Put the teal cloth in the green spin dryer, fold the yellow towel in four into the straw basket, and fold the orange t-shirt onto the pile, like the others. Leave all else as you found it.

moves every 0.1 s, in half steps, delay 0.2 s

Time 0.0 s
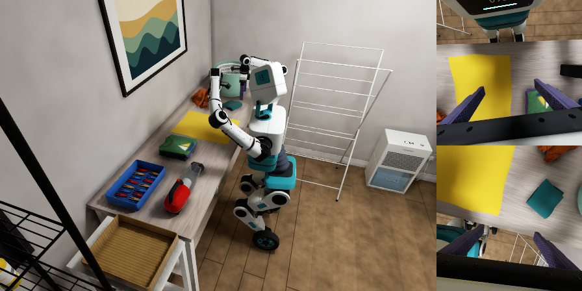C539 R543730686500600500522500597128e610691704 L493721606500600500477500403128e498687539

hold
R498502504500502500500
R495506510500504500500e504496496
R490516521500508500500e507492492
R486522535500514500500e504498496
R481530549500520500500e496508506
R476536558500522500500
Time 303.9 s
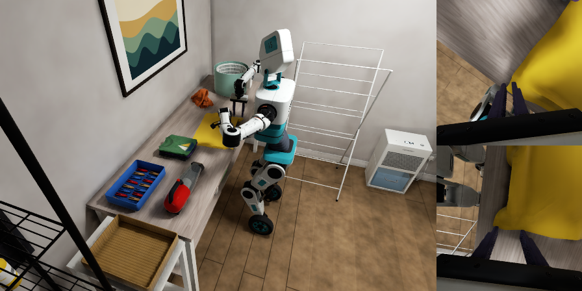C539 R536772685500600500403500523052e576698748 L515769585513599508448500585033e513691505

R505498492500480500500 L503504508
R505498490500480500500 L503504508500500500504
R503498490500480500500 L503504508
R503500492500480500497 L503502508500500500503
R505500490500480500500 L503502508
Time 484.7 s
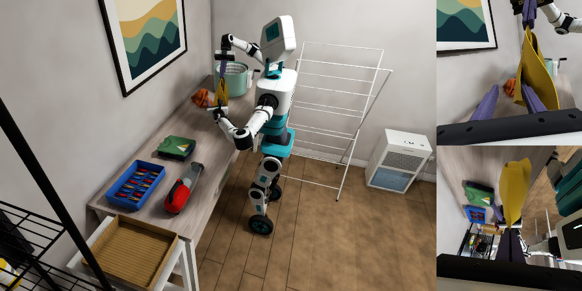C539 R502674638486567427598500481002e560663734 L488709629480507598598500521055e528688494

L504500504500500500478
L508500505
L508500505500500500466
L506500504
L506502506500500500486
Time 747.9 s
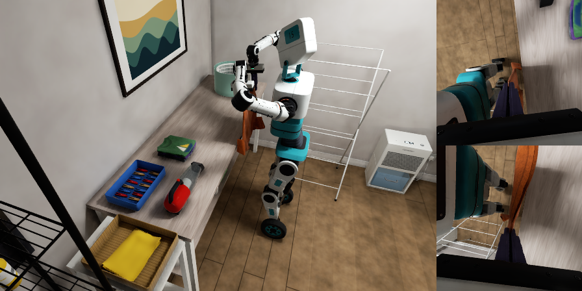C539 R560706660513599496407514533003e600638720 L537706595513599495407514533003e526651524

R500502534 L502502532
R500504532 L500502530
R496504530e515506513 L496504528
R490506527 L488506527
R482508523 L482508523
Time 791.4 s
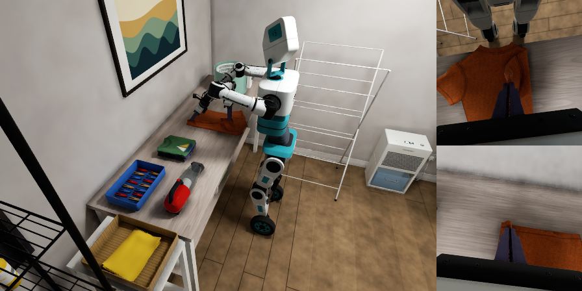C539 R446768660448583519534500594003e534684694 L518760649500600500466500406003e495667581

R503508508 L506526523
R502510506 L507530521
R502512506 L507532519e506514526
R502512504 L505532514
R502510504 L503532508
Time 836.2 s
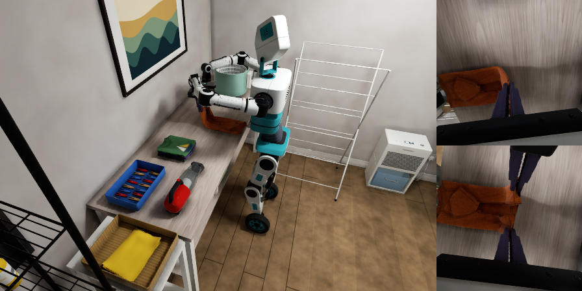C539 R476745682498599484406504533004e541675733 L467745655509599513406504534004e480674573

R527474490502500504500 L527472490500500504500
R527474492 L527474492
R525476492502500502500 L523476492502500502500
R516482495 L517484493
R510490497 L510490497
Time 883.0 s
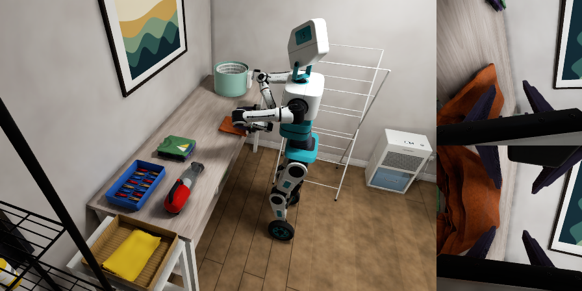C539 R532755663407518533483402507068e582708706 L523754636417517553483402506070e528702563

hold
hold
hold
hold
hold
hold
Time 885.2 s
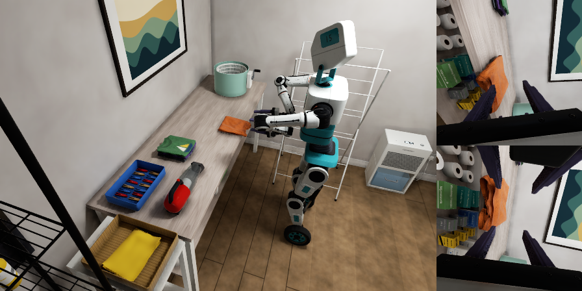C539 R563755652407518533483402506069e613708695 L553754625417517553483402506070e558702552

R500506500e510514505 L500506500e503516490
R500512498e514522507 L502512500e503526486
R502518500e514524505 L502518500e505528488
R502524500500498502500e518530505 L502524500500500502500e507536486
R502528500e524536508 L500528498e509544481
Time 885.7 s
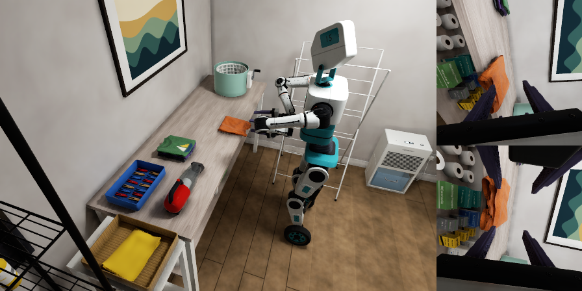C539 R563757652407518533483402506069e615712696 L554757625417517553483402506070e559706550

R502534498502498502500e526542506 L502534498502500502500e513548479
R502538498502498502505e528544504 L502538498502500502505e517550481
R502540498e530542502 L502542498500500502500e519550481
R502540500500498502500e532540502 L502542500500500502500e521548479
R502536500e532538502 L504536500e521544479
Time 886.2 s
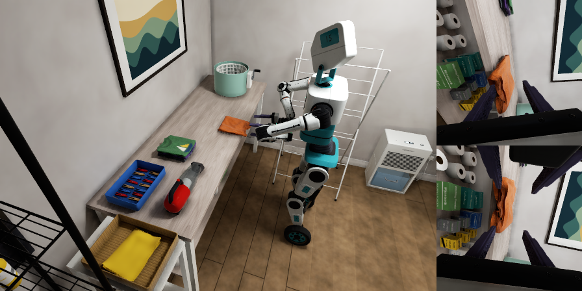C539 R564768652407516532485401506074e622723697 L554768625416515553486401505075e563719545

R502532498502498502500e530534502 L502530498500500502497e519540479
R502526500e524528500 L502526498e517530483
R502520500e518520499 L502520500e515522489
R502514500e516514501 L502514500500500500500e511518491
R500508498500500500503e514512501 L500508500e509514491
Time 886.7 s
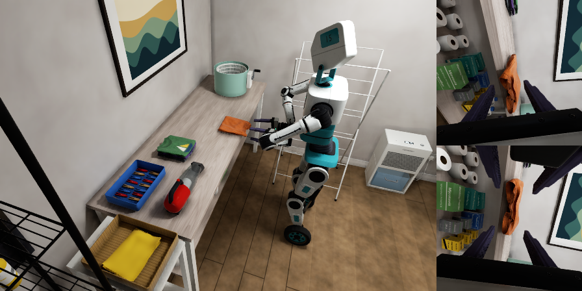C539 R564775652406514532487401504074e629732697 L555775625416514552487401505072e568729540

hold
hold
hold
R500500500500500500494
hold
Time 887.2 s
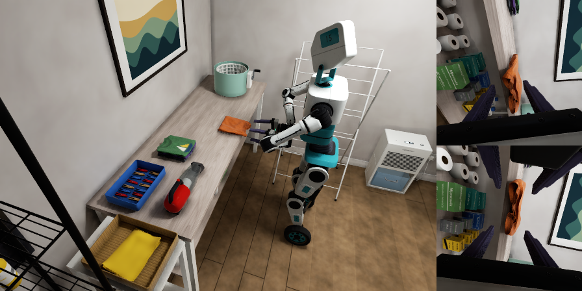C539 R564776651406514532487401504077e631733697 L555776625416514552487401505072e569730539

hold
R500500500500500500504
R500500500500500500509 L500500500500500500503
R496500502 L496502502e504506496
R490502503498498500500e512502507 L490502505500500500497e505508492
R481502507e515504509 L483502507
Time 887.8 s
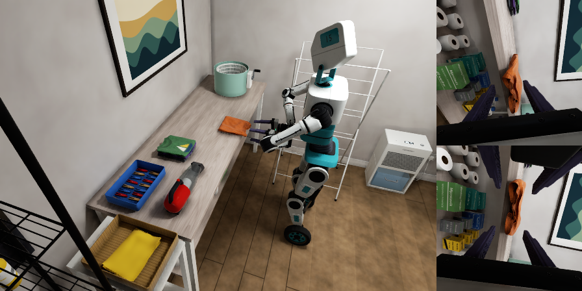C539 R563776652406514532487401504071e631733697 L554776625416514552487401505075e569731538

R479502509500498500495e511502509 L479502509500500500492
R476500506 L475502510
R476502506500498500490 L477502510502500500496
R475502508 L477502510
R477502508 L477502510500500500500
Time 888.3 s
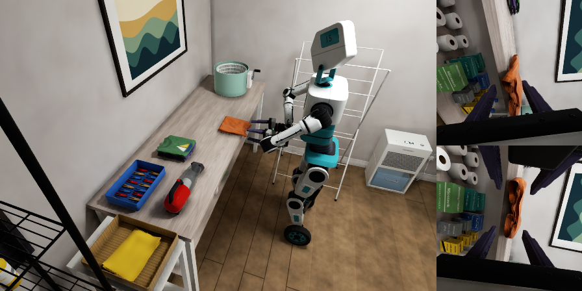C539 R558776653406514530487401505065e633733699 L549776628416513552487401504065e569730538

R477502508 L477500510
R477500506500500500497 L477500508500500500497
R479500507 L481500507
R486500505 L486500503
L492500501
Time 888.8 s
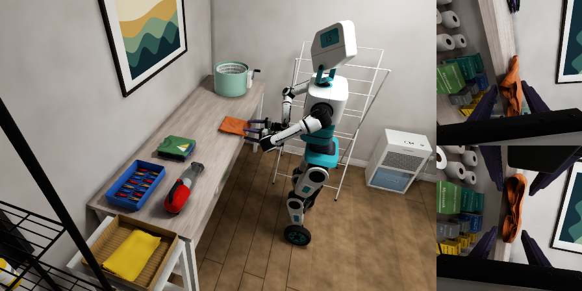C539 R552776655406514530487401505062e632732699 L543777630416513552487401504062e568729539

R498500500
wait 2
R500500500500500500460 L500500500500500500460
R500500500500500500460 L500500500500500500460
R500500500500500500460 L500500500500500500460
L500500500500500500460
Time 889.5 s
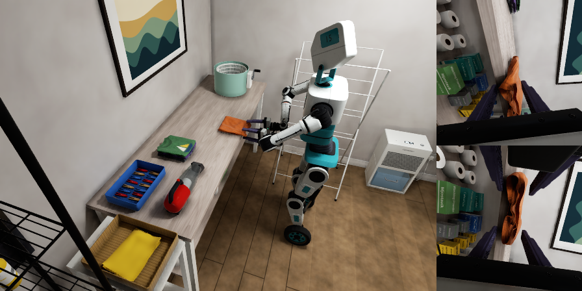C539 R551776656406514530487401505062e632732699 L542776630416513552487401504054e568729538

R500500500500500500460 L500500500500500500490
R500500500500500500461 L500502500500500500490
L502502500500500500490
L502500500500500500493
L500500500500500500490
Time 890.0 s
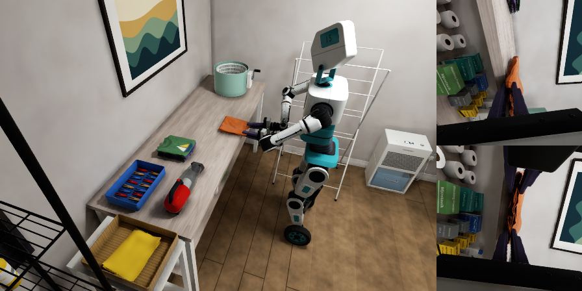C539 R551776656406514530487401505005e632732699 L542777630416513552487401504022e568729539

L500500500500500500490
L500500500500500500495
hold
L500500500498500500494
hold
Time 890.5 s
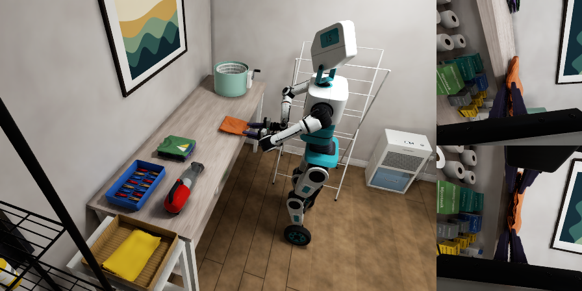C539 R551776656406514530487401505005e632732699 L542776630416513552487401504006e568729539

hold
L500502500
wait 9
R500496500498498498500 L500496500500500498500
R500492500 L500490500500500496500
R500488500498500496500 L500488500498500496500e490484497
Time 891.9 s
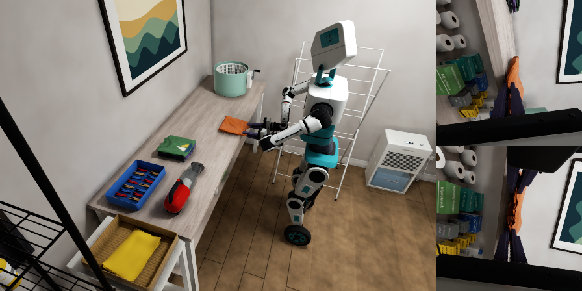C539 R551776656406514530487401505005e632731700 L542776630416514552487401505006e568728538

R500486500498500494500 L500486498498500496500
R498486500498500494500 L498486500498500494500
R498488500498500496500 L498488500498500494500
R498490500498500496500 L498488502498500494500
R498490500498500494500 L498490500498500494500
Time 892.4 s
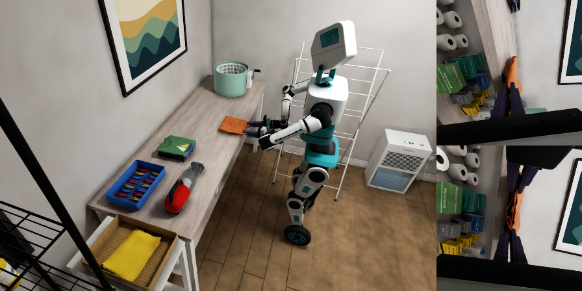C539 R551773656406519529482402507005e632729702 L542773630417518552482402506006e566725537

R498490500498500494500 L498490500498500494500
R498488502498500494500e493484508 L498488500498500494500
R500488502496500494500 L498488502498500494500
R500490500496500494500 L500488502498500494500
R498488500498500494500 L500490500496500494500
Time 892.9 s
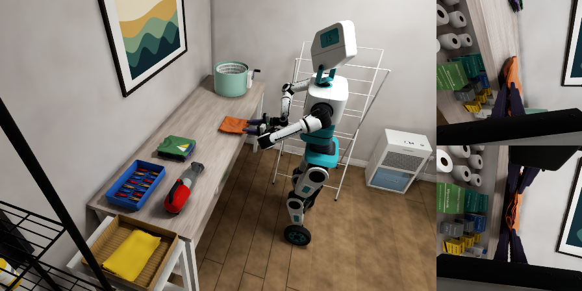C539 R550770656407525529477403508005e631725704 L541770630418524552476403508006e564722535

R498488502498500494500 L498490500496500494500
R500492500498500494500 L498490500498500496500
R500494500498502496500 L498492500500500496500
hold
R498498500
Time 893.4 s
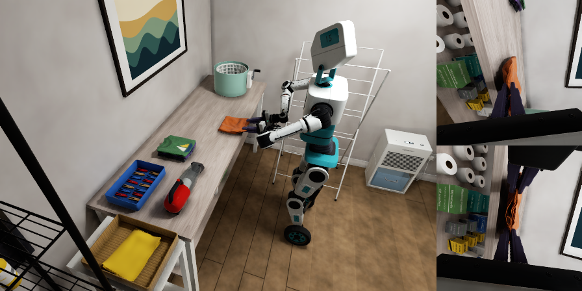C539 R550768656409531528471405510005e630723706 L541767631419529551472405510006e563719534

hold
hold
R500498500500500498500 L500498500498500498500
R498498500498500496500 L498498500498500496500
R494496502498500494500 L494494502496500494500
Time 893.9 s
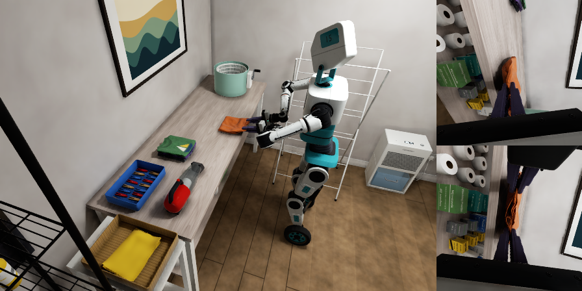C539 R550767656409531529471405511005e630723706 L541767630420530551471405510006e563719534

R492494501497500490508 L492492501497500492500
R492490501497500488500 L490492501497498488500
R490490501495500486507 L490492499495500486500e490470497
R490490501495500486500 L490488501493500485500e488468495
R490488501495500486490 L490490501495500486500e492474493
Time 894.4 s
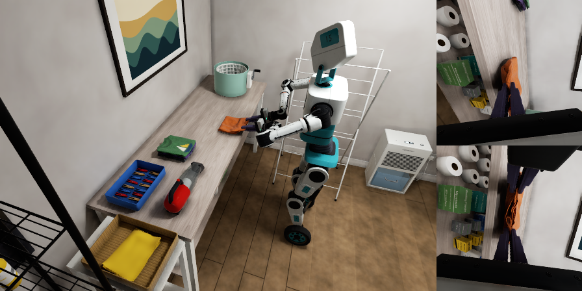C539 R548765656412539528463408513006e629719707 L539765631422538550463408513006e561714533

R490488501495498486500 L490490501495500486500
R490488499495498486500 L490488501495500486500
R490490501495500486500 L490488501495500486500
R490490501495500486500 L490488499495500486500
R488488501495500486500 L488488499495500486500
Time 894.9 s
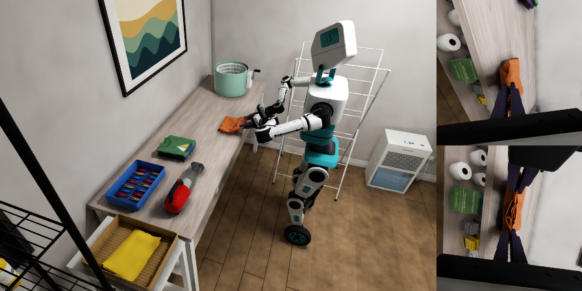C539 R545762657418552525451415517005e627713708 L536762631428551548451414517006e559707531

R490488501495500486500 L490488501495500486500
R488486499495500486500 L488486501493500485500
R488484499495500486500 L488484501493500485500
R486480499495500486500 L484480499495500486500
R484478501495500486500 L484478499495500486500
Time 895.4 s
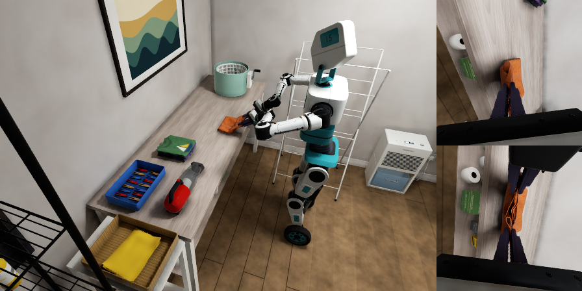C539 R542758657427564522439424521005e625707709 L533758631436563544439424522006e557699530

R480474501495500486500e484470495 L482474499495500486500
R480472499495500486500e482468493 L482474501495500486500
R482472497495500486500e483472491 L480474499495500486500
R482474499495500486500e485474491 L482472499495500486500
R482472501495500486500 L482470499495500486500
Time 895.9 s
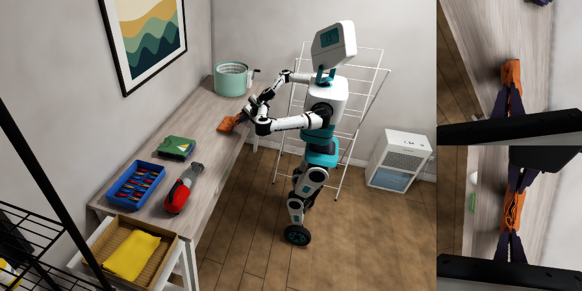C539 R537752657435574519430432524005e621700707 L528752631445572541431433525006e557691530

R482470499495500488500 L482472499495500488500
R484470499495500488500 L484470499495500488500
R486466497495500488500 L486466497495500486500
R488464495495500486500 L486464495497500486500e502468504
R488462495497500488500e481474481 L488462495497500488500e502468504
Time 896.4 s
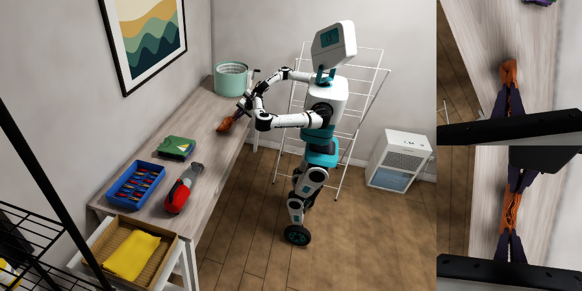C539 R533744656445582515423443527005e617694704 L524744631454581538423443528006e556685531

R490460495497500488500 L490460495495500488500e499480510
R490458495495500488500 L490458495495500488500e499482512
R492462495495500488500 L492464493495500488500e501480510
R490462495495500488500 L492460495495500488500
R492458495497500488500 L492458495497500488500
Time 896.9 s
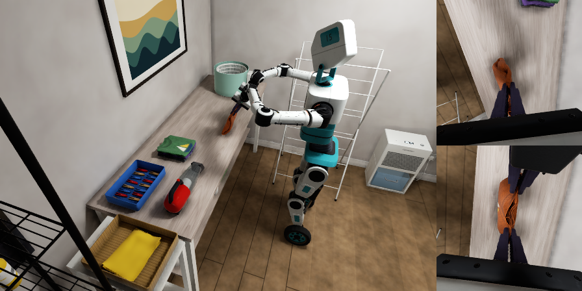C539 R530734655455589512416454530005e612686699 L521734630465587534417454530006e557678533

R496458494497500488500 L496458496497500490500
R500458494497500490500 L500458494497500490500
R504458496497500490500 L504458494497498490500
R508458495497500490500 L508460495497498492500
R510458495497502492500 L510458497497500492500
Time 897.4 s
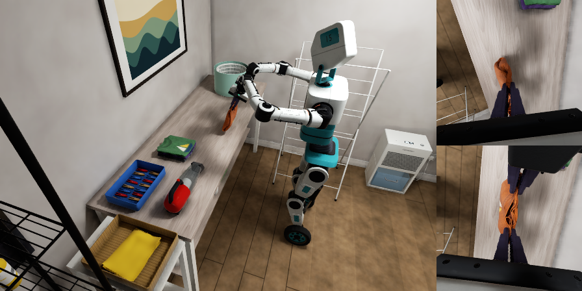C539 R529722654465593508412464531005e608679693 L520722628474591531412464532006e557673536

R512458495497502492500 L510458495495500490500
R512460497497500490500 L510458495495500490500
R510458495497500490500 L512458497497500492500
R510458495499500492500 L512458495497500492500e509474509
R512458495499500492500 L512458495497500492500
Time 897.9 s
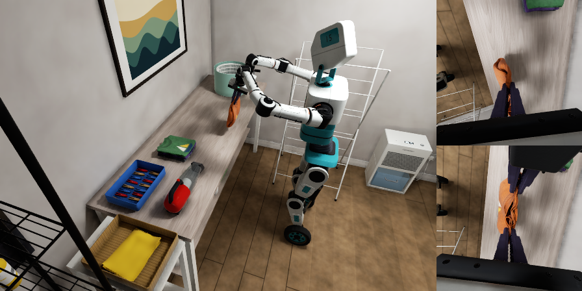C539 R532711652474596505409473532005e607673688 L523711627482594528409473533006e558668540

R512458495497500492500 L510458495497500492500
R510464497497500492500 L508464497497500492500
R508470497499500492500e501470482 L508470497498500494500
R506478496e505468488 L506478496498500496500
R504486498498500498500e506476496 L504486496498500496500
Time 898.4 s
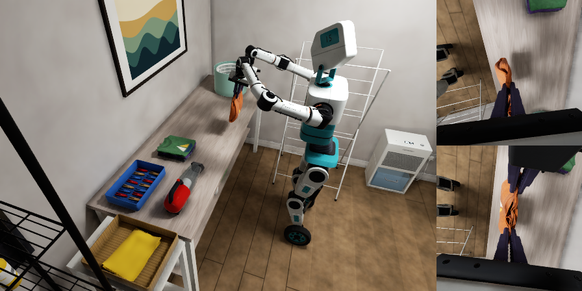C539 R535700651481598502407481533005e606666683 L526700626489596525408481533006e560662544

R502494500 L502494500
hold
hold
hold
L500500500
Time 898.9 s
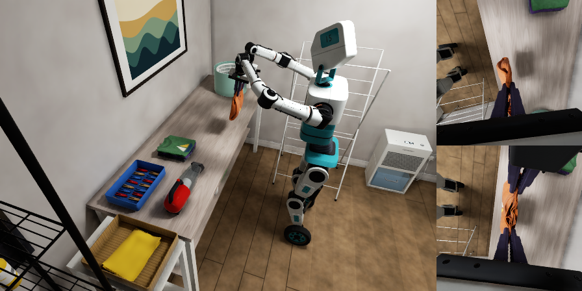C539 R535698651482598502407483533005e607662683 L526698625491597525407483534006e561661545

hold
hold
R500500500500500498500
R502498500 L502498498
R504496498500500498509 L506498498
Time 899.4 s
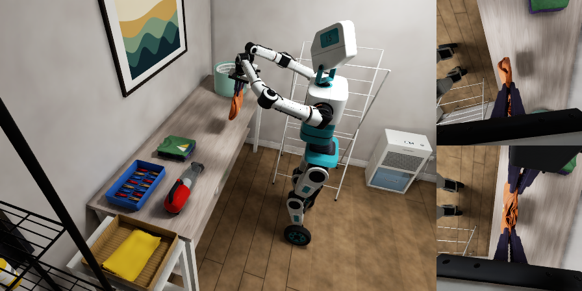C539 R535698651482598502407483533005e607662682 L526698625491597525407483534006e561661545

R510494497 L510494497
R514492495e506490506 L514492495500500498500
R521490493500500498500e509484509 L519488493500500496500
R524486494498500496506e510482507 L523486494498500496500
R529484492498500494500e514478505 L529484492498500496500
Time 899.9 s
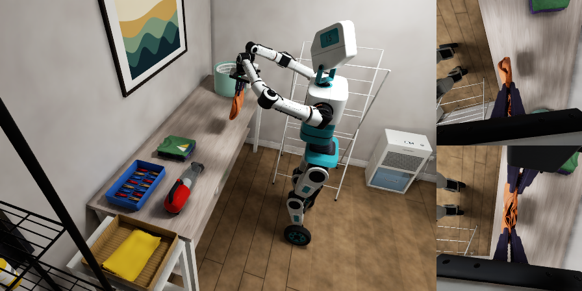C539 R538696650483599502407484533006e608660683 L529696624492597525407484534006e561660544

R533482490498500494490e518474507 L535482490498500494500
R535480488498500494500e518472507 L537480489498500494500
R537478489498500494500e520470507 L539478489498500494500
R537478489498500494500e520470503 L537480489
R535480488498500494500e520472503 L535482490498500496500
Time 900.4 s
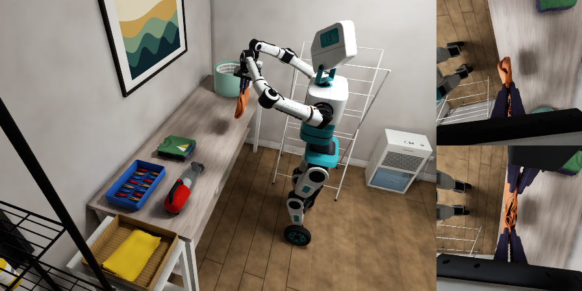C539 R546691647488599501406488533005e613653685 L537691622496597524407488534006e562657541

R531484492e516476503 L529484490498500494500
R524486494498500496500e514480503 L525486492498500494500
R521490493498500496500e512484501 L521488493
R516490495498500496500e510486499 L516490495498500498500
R512494497e508488499 L512494497
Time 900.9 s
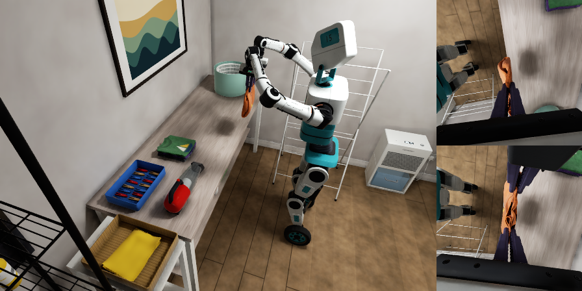C539 R554687645491600500406492533005e617647686 L545687619499597523406492533006e563655539

R506496498e506488498 L506496500500500498500
R502498500 L502498500
hold
hold
R500500500
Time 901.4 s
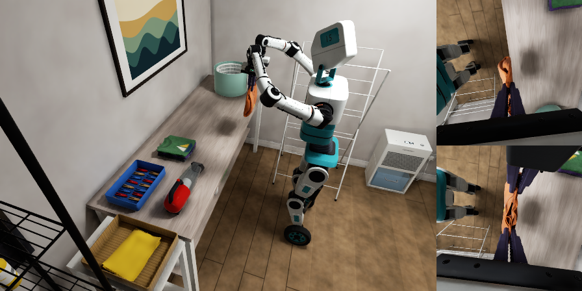C539 R557686644492600499406493533005e619645686 L548686619500598522406493533006e563655539

hold
B501500502
B502500508
L500500500 B503500517
B504500526
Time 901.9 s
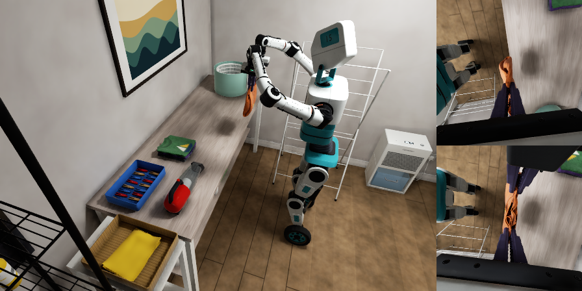C539 R556686643492600499406493532005e617645686 L547686618500598522406493533006e563655538

R500500496 L500500496 B505500534
B507500542
B508500549
B509501555
B510501561
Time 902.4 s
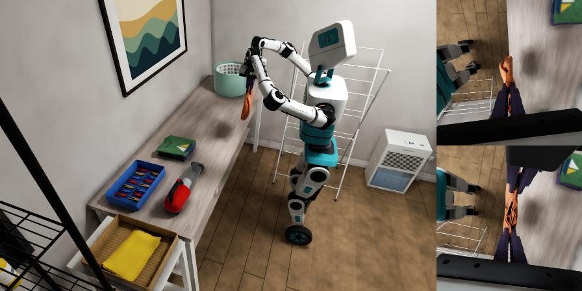C539 R548686631493600498403493521005e602645679 L542686604497597522403493521006e568655525

R500500498 B511501567
L500500498 B511501571
B512501575
R500500498500498500500 L500500498500498500500 B513501578
B513501581
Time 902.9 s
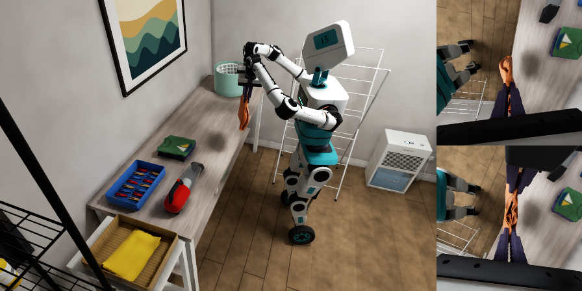C539 R536686601493600497400493497005e576645661 L537686574492597521400493497006e583655503

B513501582
B513501582
R502498500 L502498500 B513501581
B513501580
B512500577
